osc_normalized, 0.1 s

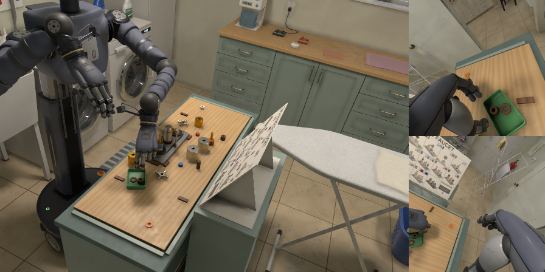R 529 -306 1258, 0 0 -100, 100 0 0, 96, tips 15 -12 123, 21 106 124, 4 106 125, -13 107 122, -28 104 102. L 571 -156 961, 0 0 -100, -58 82 0, 40, tips 15 -19 124, 24 -74 125, 6 -76 126, -10 -40 65, -21 -39 58. Base. Camera 1193 -857 1774, -39 72 -58, 83 55 12

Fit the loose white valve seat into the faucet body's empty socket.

[0.000, 0.000, 0.000, 0.000, 0.000, 0.000, -1.00, 0.000, 0.000, 0.000, 0.000, 0.000, 0.000, 0.000, 0.000, 0.000, 0.000, 0.000, 0.000, 0.000, 0.000, 0.000, -0.025, 0.121, 0.045, 0.002, 0.004, 0.021, 0.15, 0.000, 0.000, 0.000, 0.000, 0.000, 0.000, 0.000, 0.000, 0.000, 0.000, 0.000, 0.000, 0.000, 0.000, 0.000, 0.000, 0.000, 0.000]
